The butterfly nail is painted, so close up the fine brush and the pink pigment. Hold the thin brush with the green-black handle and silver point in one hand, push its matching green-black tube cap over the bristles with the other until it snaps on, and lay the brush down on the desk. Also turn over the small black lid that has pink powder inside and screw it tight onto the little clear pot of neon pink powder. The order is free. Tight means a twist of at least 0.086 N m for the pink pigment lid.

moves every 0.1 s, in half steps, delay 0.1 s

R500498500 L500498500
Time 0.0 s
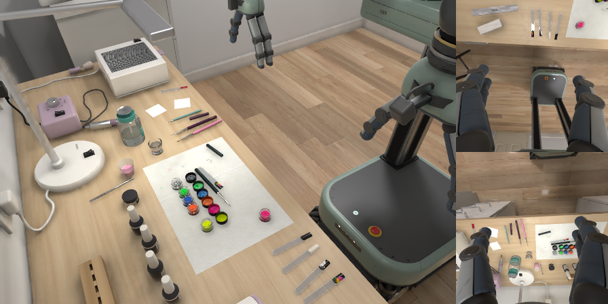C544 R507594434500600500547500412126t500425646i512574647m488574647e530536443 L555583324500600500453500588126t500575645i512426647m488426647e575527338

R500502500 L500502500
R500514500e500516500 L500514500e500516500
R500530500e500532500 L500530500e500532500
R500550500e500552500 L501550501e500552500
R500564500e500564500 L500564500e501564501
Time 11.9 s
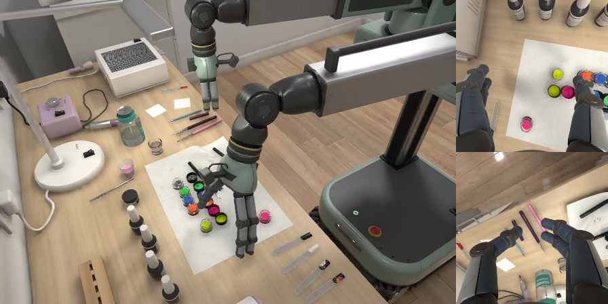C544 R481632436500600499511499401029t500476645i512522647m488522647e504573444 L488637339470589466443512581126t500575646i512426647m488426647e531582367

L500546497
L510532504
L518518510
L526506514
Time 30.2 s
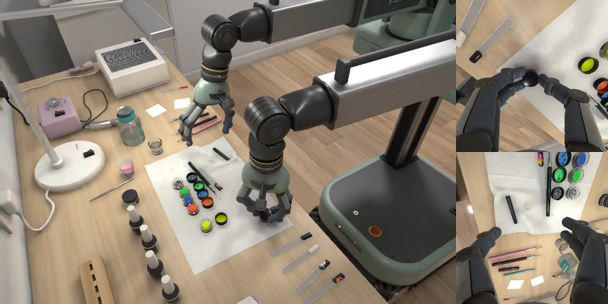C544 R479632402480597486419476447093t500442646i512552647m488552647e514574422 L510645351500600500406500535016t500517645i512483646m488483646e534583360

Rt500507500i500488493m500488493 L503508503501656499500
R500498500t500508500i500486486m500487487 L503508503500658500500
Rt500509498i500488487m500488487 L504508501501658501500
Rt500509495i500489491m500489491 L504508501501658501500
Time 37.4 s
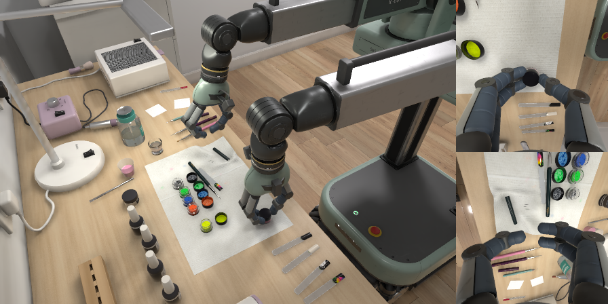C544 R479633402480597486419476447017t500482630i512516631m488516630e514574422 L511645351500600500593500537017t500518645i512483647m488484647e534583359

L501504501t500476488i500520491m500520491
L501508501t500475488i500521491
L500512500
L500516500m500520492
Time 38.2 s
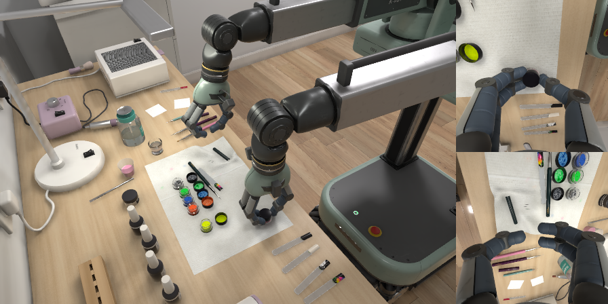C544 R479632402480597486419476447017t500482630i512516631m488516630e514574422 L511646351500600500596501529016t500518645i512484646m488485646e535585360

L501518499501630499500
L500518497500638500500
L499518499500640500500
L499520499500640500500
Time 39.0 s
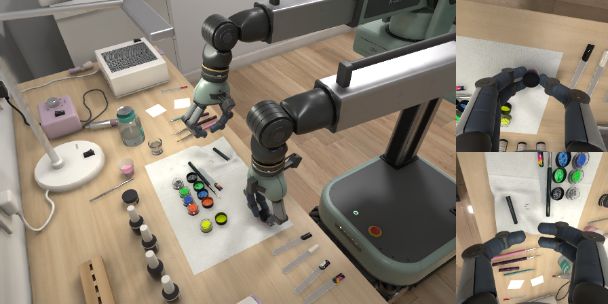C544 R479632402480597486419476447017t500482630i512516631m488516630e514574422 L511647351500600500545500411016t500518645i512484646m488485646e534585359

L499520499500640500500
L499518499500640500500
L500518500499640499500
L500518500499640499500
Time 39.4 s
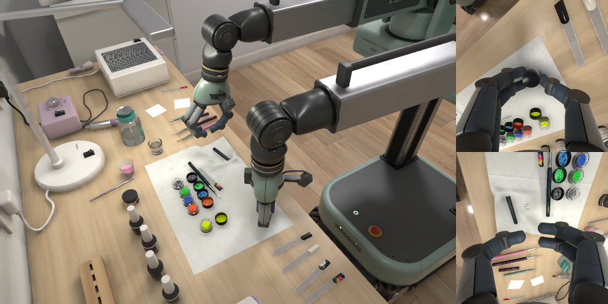C544 R479632402480597486419476447017t500482630i512516631m488516630e514574422 L510647350499600500474500403016t500517645i512484646m488485646e534585359

L500518500499634499500
L500518500501600499500
L500520500501560499500
hold
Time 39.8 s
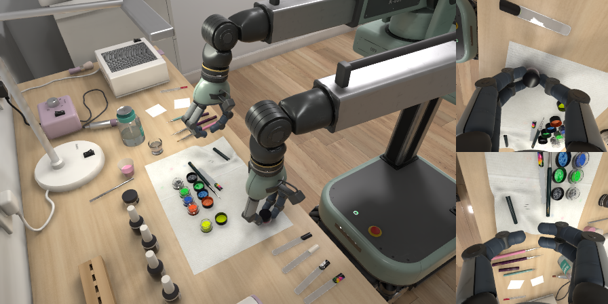C544 R479632402480597486419476447017t500482630i512516631m488516630e514574422 L510647351500600500422500438016t500518645i512484646m488485646e534585359

hold
hold
hold
L500512500500502500500
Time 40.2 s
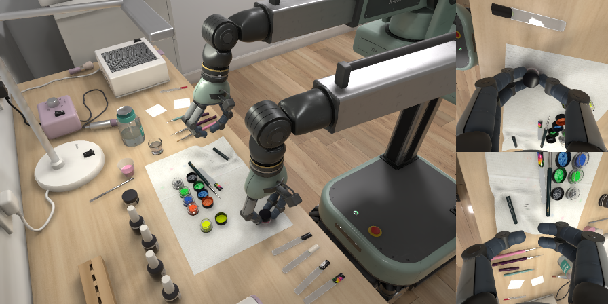C544 R479632402480597486419476447017t500482630i512516631m488516630e514574422 L510647351500600500418500443016t500517645i512484646m488485646e534585359

L500506500
L500500500
L500496500t500481492i500515495m500515495
L501496499t500493498i500505499m500505499
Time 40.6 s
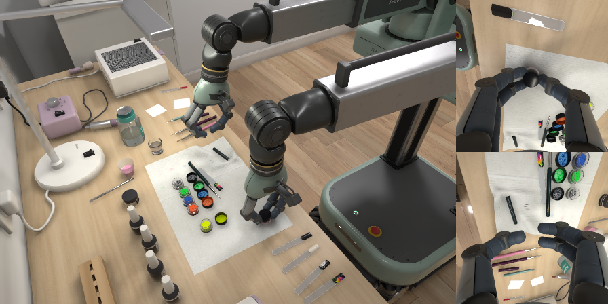C544 R479632402480597486419476447017t500482630i512516631m488516630e514574422 L510646351500600500417500444016t500518645i512484646m488485646e534585359

Lt500501500i500499500m500499500
Lt500503500i500497500m500498500
Lt500505499i500496499m500496499
Lt500508500i500492500m500491500
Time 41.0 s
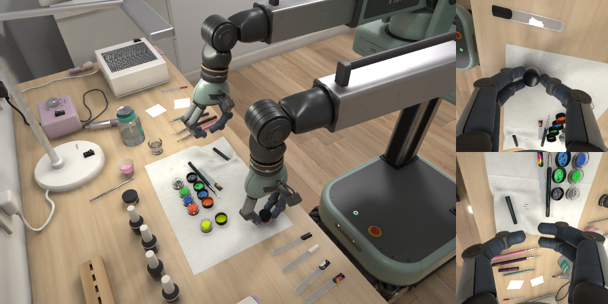C544 R479632402480597486419476447017t500482630i512516631m488516630e514574422 L510646350500600500417500444021t500520646i512482647m488483647e534584359

L501498501m500491500
Lt500503500m500494500
L501496501i500498500m500498500
L500484500
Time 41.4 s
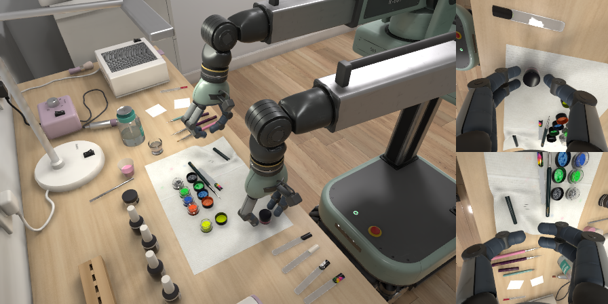C544 R479632402480597486419476447017t500482630i512516631m488516630e514574422 L510646351500600500417500444035t500527645i512475647m488474646e534584359

L500470500500494500500
L500452500497468506500
R496500496 L501442501494436509500
R469504469500500503500 L503442503495404514500
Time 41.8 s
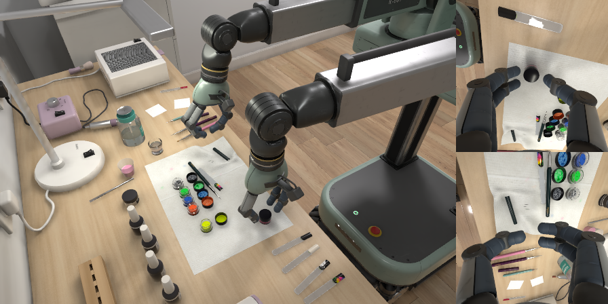C544 R479632402480597486419476447017t500482630i512516631m488516630e514574422 L510642350499600500422499438035t500527645i512474647m488474646e534581359

R440514441497498506500 L506450506496382516500
R431546433499498504500 L509460508499368516500
R440576444500500500500 L510468513502362518500
R463572466 L514476520504360518500
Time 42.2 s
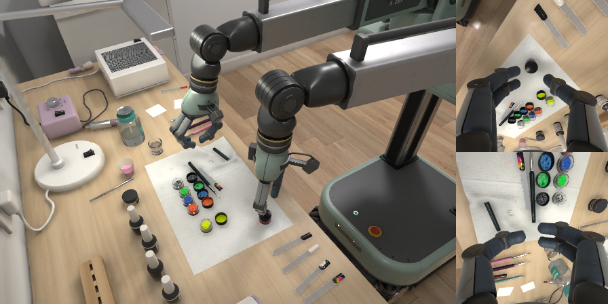C544 R471636394478597486420474446017t500482630i512516631m488516630e508576416 L511634351493600495471493405035t500527645i512474646m488474646e538575362

R483546483 L517482525506360520500
L522488527509360520500
L524494529510360521500
R500500500 L524498529512362522500
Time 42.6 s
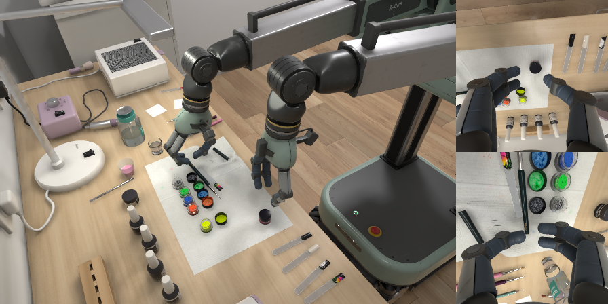C544 R468644391479597486419475446017t500482630i512516631m488516630e502584412 L513632355488599490544497410035t500527645i512474647m488474647e544573368

L524500532513362524500
L523502531516362524500
L523502531517362525500
L524502529519362527500
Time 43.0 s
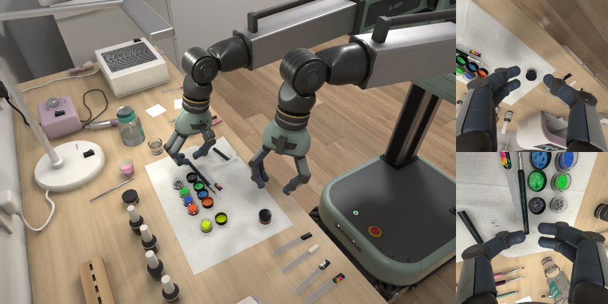C544 R468644391479597486419475447017t500482630i512516631m488516630e502584412 L517632359484598487592510462035t500527645i512474647m488474647e550573374

L524502532519362527500
L524500532520362528500
L523500528520370528500
L517500520516404521500
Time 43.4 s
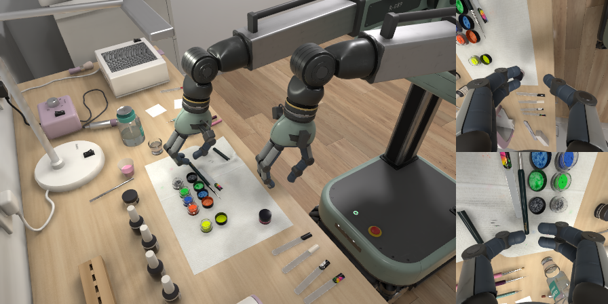C544 R468644391479597486419475447017t500482630i512516631m488516630e502584412 L520632363481597484594522525035t500527645i512474647m488474647e555574379

L510500513510442513500
hold
hold
hold
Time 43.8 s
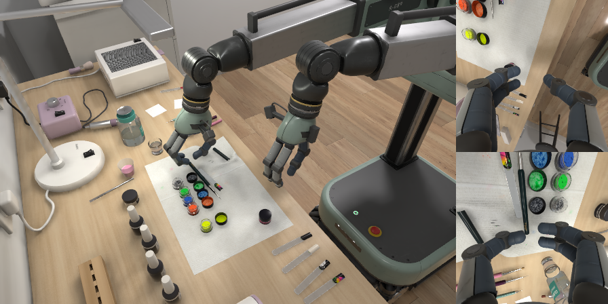C544 R468644391479597486419475447017t500482630i512516631m488516630e502584412 L522632366480596482573527563035t500527645i512474646m488474647e559575383

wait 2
Lt500507503i500493502m500494502
Lt500519505i500478504m500478504
Lt500539503i500467503m500467503
Lt500538499i500460498m500460498
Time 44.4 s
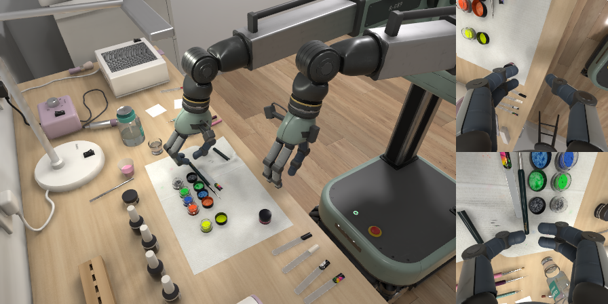C544 R468644391479597486419475447017t500482630i512516631m488516630e502584412 L522632366480596482572527564050t500534648i512467649m488467649e559575383

Lt500530495
Lm500484496
Li500494498m500494498
hold
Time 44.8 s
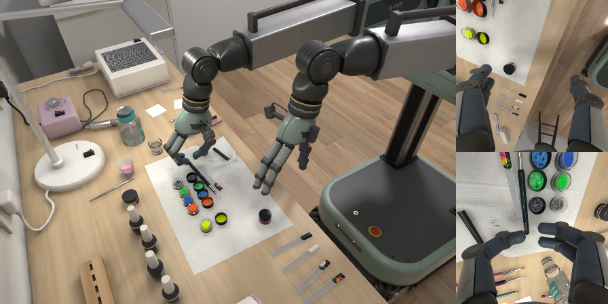C544 R468644391479597486419475447017t500482630i512516631m488516630e502584412 L522632366480596482572527564126t500573646i512428648m488429648e559575383

R501500499 Lt500495500i500505500m500505500
R503512500501500499500 Lt500488500i500511500m500512500
R503526500 Lt500488500i500511500
R503532500501500496500 Lt500490499i500510499m500510499
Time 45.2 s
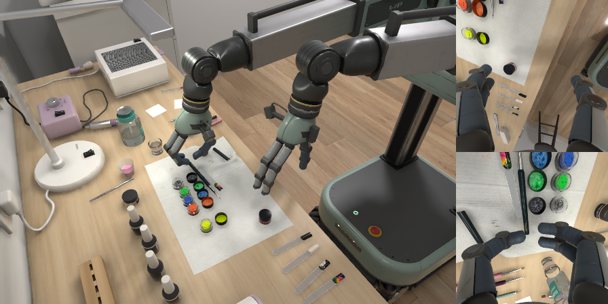C544 R468644391479597486419475447017t500482630i512516631m488516630e502584412 L522632366480596482572527564125t500572646i512430647m488430647e559575383

R503530500 Lt500493499i500510499m500510499
R503524500 Lt500494500i500511500m500511500
R501518501 Lt500494500i500512500m500512500
R500512500 Lt500493500i500512497m500512496
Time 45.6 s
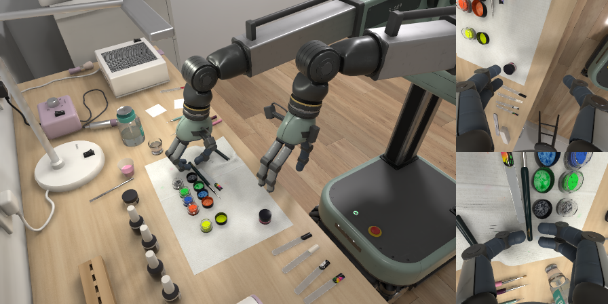C544 R468649391481597487419477446017t500482630i512516631m488516630e502588412 L522632366480596482572527564095t500558645i512446647m488446646e559575383

Rt500506500i500495500m500495500 Lt500493500i500512493m500512492
Lt500492500i500513487m500514485
Ri500495500m500495500 Lt500491498i500512487m500512488
Rt500504500i500495500m500495500 Lt500491494i500511491m500511492
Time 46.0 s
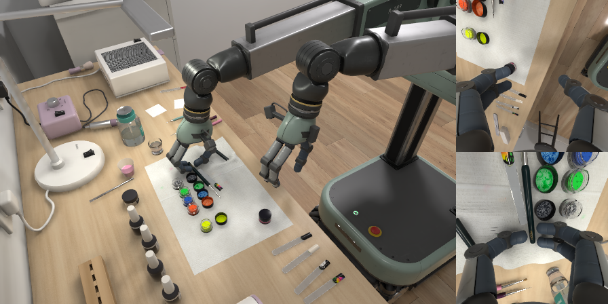C544 R468651391481597487419477446012t500485630i512514631m488514631e502590412 L522632366480596482572527564073t500551646i512460642m488461641e559575383

Ri500495500m500495500 Lt500491491i500510496m500510497
Rt500503500i500495500m500495500 Lt500489487i500509498m500511499
Rt500500499i500499499m500499499 Lt500489489i500511499m500510499
Rt500503498i500497498m500497498 Lt500491493i500505500m500505500
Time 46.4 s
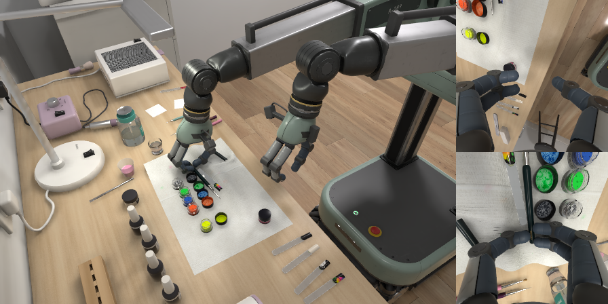C544 R468651391481597487419477446003t500489630i512509631m488509631e502590412 L522632366480596482572527564044t500537636i512475631m488476631e559575383

Rt500504497i500496498m500496498 Lt500493497i500505500m500504500
Lt500494499
R503498500 Lt500495500
R503492500 Lt500493500
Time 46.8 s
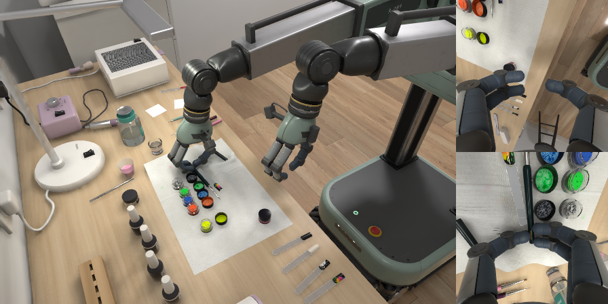C544 R468651391481597487419477446003t500489630i512509631m488509631e502590412 L522632366480596482572527564027t500527629i512482631m488483630e559575383

R501484501
R500478500 Lt500495500
R500472500 Lt500499500i500501500m500501500
R500460500 Lt500498499i500503499m500503499
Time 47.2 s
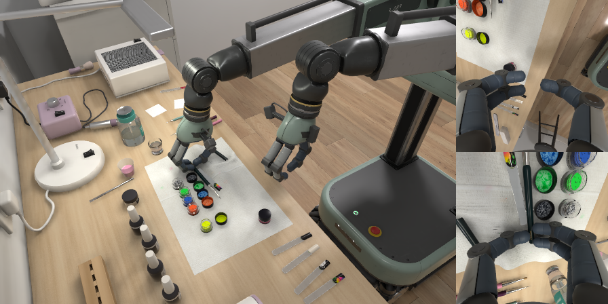C544 R468649391481597487419477446003t500489630i512509631m488509631e502588412 L522633366480596482572527564019t500520629i512483630m488483630e559575383

R500450500 Lt500499500i500501500m500501500
R500456500 Lt500497499i500502499m500502499
Lt500499501i500499501m500498501
hold
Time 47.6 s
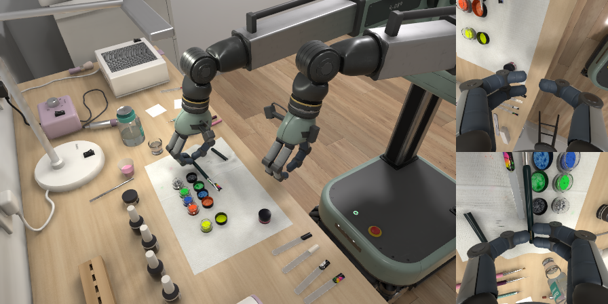C544 R468644391481597487419477446003t500489630i512509631m488509631e502583412 L522632366480596482572527564016t500519629i512485630m488485630e559575383

hold
Li500499500
hold
R501492504501498501500
R503468523500490503500
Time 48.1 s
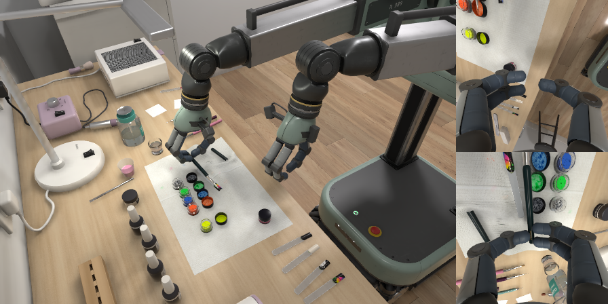C544 R468642391481597487419477446003t500489630i512509631m488509631e502582412 L522632366480596482572527564017t500518630i512484631m488483631e559575383

R506446545499478504500
R509446571500456500500
R509464588503434494500
R510484596503418491500
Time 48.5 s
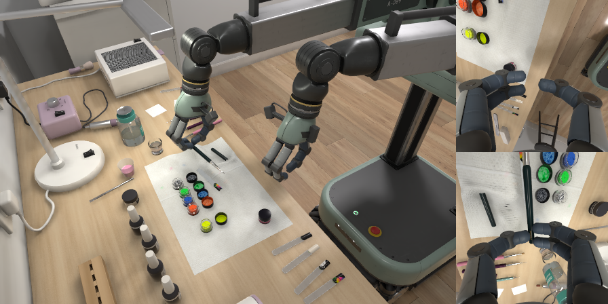C544 R469636398482597484427476436003t500489630i512509631m488509631e503577417 L522632366480596482572527564017t500518630i512483631m488483631e559575383

R510494599501410490500 L496498504
R511498600497406492500 L469500531499502501500
R511498600494404492500 L438500563500504503500
R511498600489404494500 L412502590
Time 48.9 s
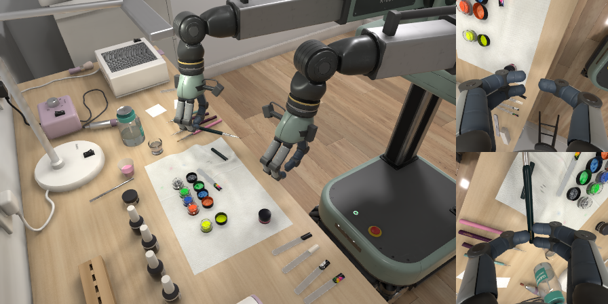C544 R471635413495598479463479410003t500489630i512509631m488509631e498576432 L520633368479596482572527563017t500518630i512483631m488483631e558575383

R510500599484406496500 L398502602
R510500599479406499500 L394504606503502503500
R511500600475410500500 L394504609
R511500609473420502500 L394504609
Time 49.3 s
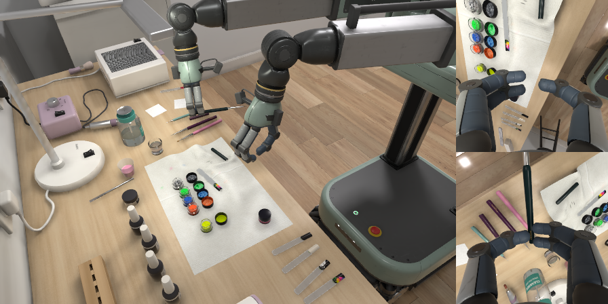C544 R473635428509596472510471405003t500489630i512509631m488509631e492576449 L504633383478596483573528562017t500518630i512483631m488483631e545575394

R514498612475434503500 L398510604
R511498586480456503500 L416540586501498499500
R508498552 L438570563501496493500
L465568536
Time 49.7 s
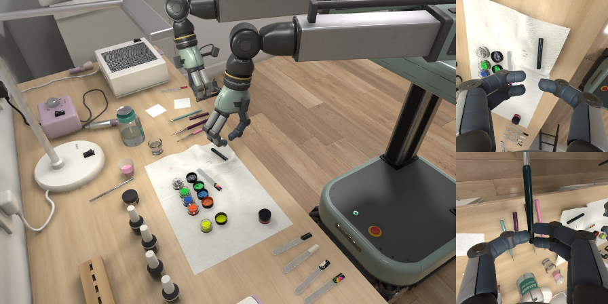C544 R475635444518592465541460418003t500488630i512509631m488509631e489579467 L489636398478596483573527563017t500518630i512483631m488483631e529577407

hold
L494518506
hold
hold
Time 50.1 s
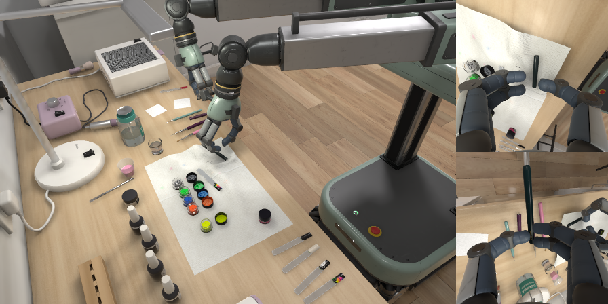C544 R475635445519591464543459419003t500488630i512509631m488509631e488579470 L486644401481597483573525564017t500518630i512483631m488483631e523584411

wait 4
R501496499 L503498497
hold
hold
L499512496499500501500
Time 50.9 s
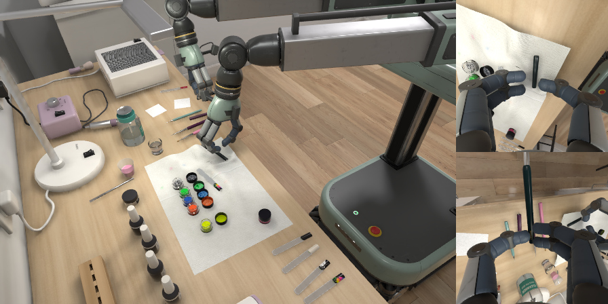C544 R475635445519591464543459419003t500488630i512509631m488509631e488579470 L486644401481597484573525564017t500518630i512483631m488483631e523584411

L496524496497500503500
R501498499 L496532496
L497530497
L500524500
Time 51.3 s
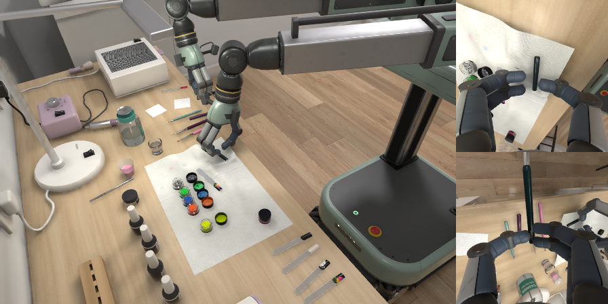C544 R475635445519591464543459419003t500488630i512509631m488509631e488579470 L486647401480596483573526564017t500518630i512483631m488483631e523587411

L500518500
L501512499
Lt500495500i500505500m500505500
hold
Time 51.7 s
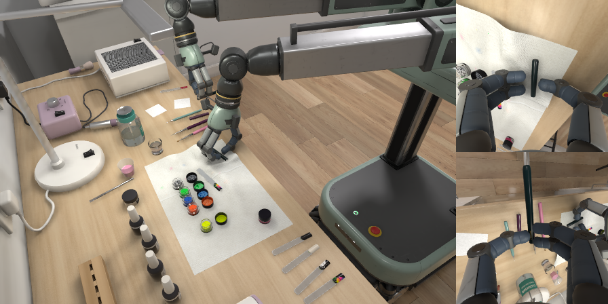C544 R475635445519591464543459419003t500488630i512509631m488509631e488579470 L486650401480596482573527563017t500518630i512483631m488483631e523590411

Lt500495500i500505500m500505500
Lt500496500i500505500m500505500
Lt500497500i500505500m500505500
Lt500497500i500505500m500505500
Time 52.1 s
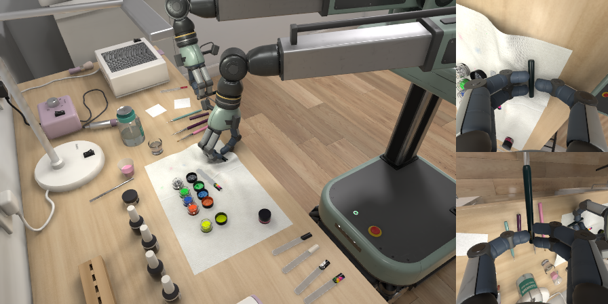C544 R475635445519591464543459419003t500488630i512509631m488509631e488579470 L486650401480596483573527563006t500512629i512489631m488489631e523590411

Lt500501500i500501500m500501500
Lt500498498i500502498m500503498
Lt500496498i500503498m500504498
hold
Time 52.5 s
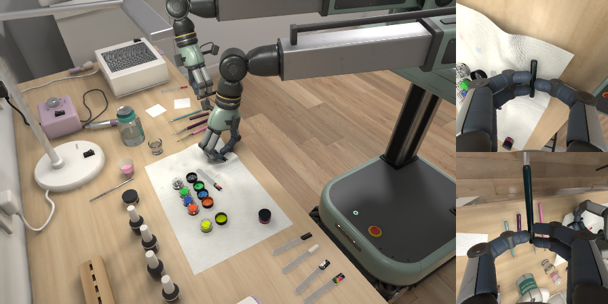C544 R475635445519591464543459419003t500488630i512509631m488509631e488579470 L486651401480596482573527563003t500512630i512491631m488491631e523590411

hold
L500492500
L500486500
L500478500
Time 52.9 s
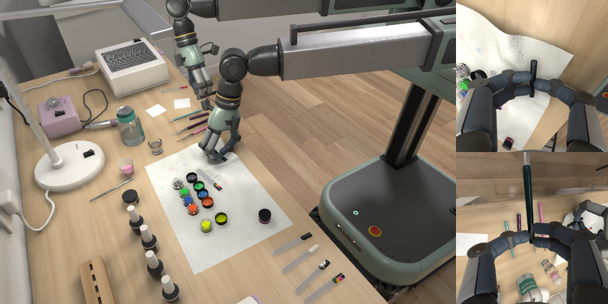C544 R475635445519591464543459419003t500488630i512509631m488509631e488579470 L486651401480596482573527563003t500512630i512491631m488491631e523590411

L503472500
L503460500
L501450499
L500456500
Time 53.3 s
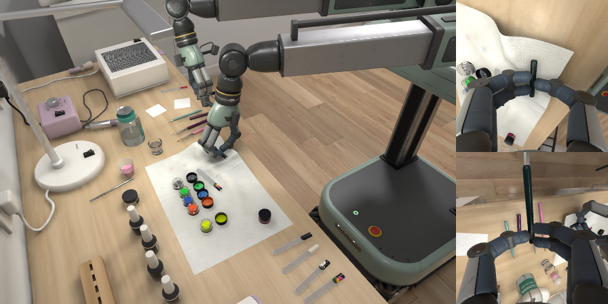C544 R475635445519591464543459419003t500488630i512509631m488509631e488579470 L486647401480596482573527563003t500512630i512491631m488491631e523587411

hold
hold
hold
L501496499
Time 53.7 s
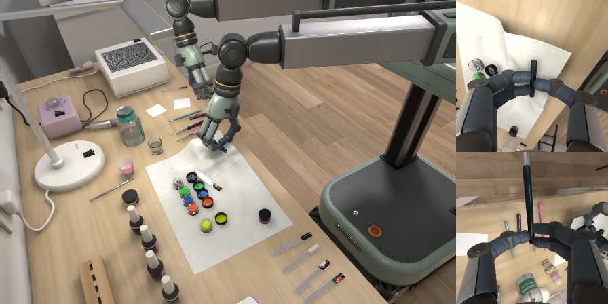C544 R475635445519591464543459419003t500488630i512509631m488509631e488579470 L486642401480596482573527563003t500512630i512491631m488491631e523583411

hold
hold
hold
Rt500505497i500495498m500496498 L526474505501512501500t500495497i500505498m500505497
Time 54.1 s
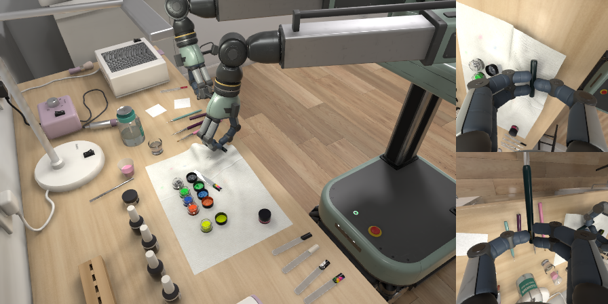C544 R475635445519591464543459419003t500488630i512509631m488509631e488579470 L486642401480596482573527563003t500512630i512491631m488491631e523582411

Rt500510494i500492495m500492495 L551454511503526503500t500490494i500508496m500509495
Rt500515490i500488492m500488493 L574450516504550499500t500487491i500511494m500511493
R501496499t500516489i500487492m500487492 L585466516506570494500i500511493
L585484516506584491500t500486490i500512493m500512493
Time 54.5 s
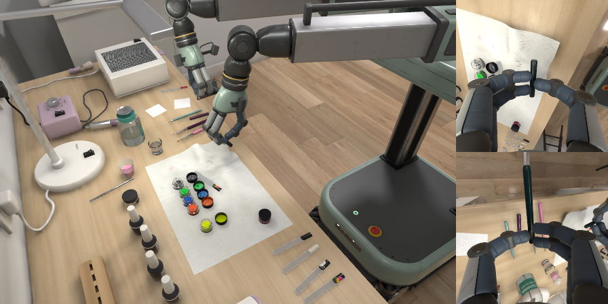C544 R475635445519591464543459419003t500489630i512509631m488509631e488579470 L491637402477596486579527556003t500511630i512491631m488492631e530578410

R503498491 L585494516507592493500t500485489
R518498456 L585496516507596496500i500513492m500513492
R534498416t500516488 L585496516507596499500
R550498381 L585496516507596501500
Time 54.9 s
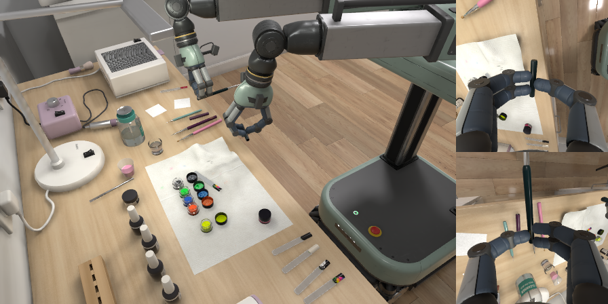C544 R475635444519591464543459419003t500489631i512508631m488508631e489579468 L504635405478597499596522515003t500511630i512491631m488492631e543576406

R555498364 L585498516509596506500
R558498358 L585498516510596510500
R558498358 L585498519509596514500
R561496366 L585498516510596518500
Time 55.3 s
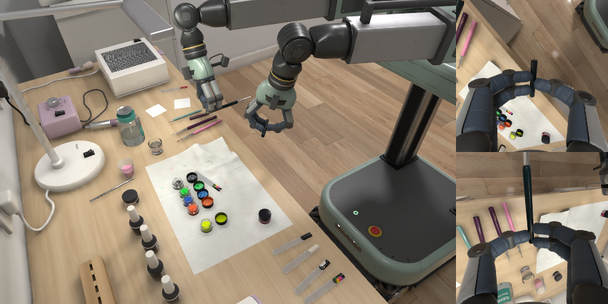C544 R483635425519591464543460419003t500489631i512508631m488508631e496579452 L517635408479597514591525467003t500512630i512492631m488492631e555577401

R561496375 L586498517510594521500
R562496393 L595498520509586523500
R560498407 L599498521507572521500
R560498419 L579496519506550517500
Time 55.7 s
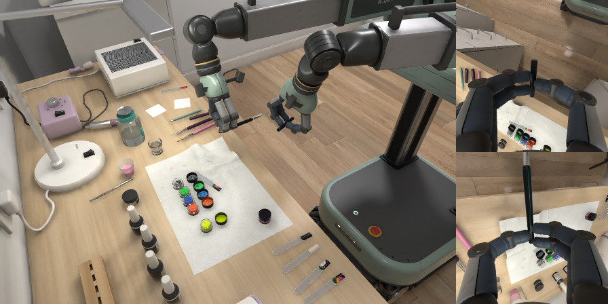C544 R491635407519591464543460419003t500489631i512508631m488508631e504579436 L528635411480594528567534433003t500512630i512492631m488492631e567578396

R556498429 L548498511
R542498449 L521498504
hold
R511498489
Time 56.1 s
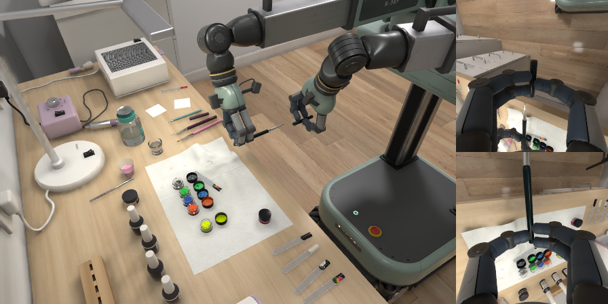C544 R500635394519591464543459419003t500489631i512508631m488508631e511579426 L540635413480591536543541420003t500512630i512492631m488492631e577579395

L500498500
hold
hold
hold
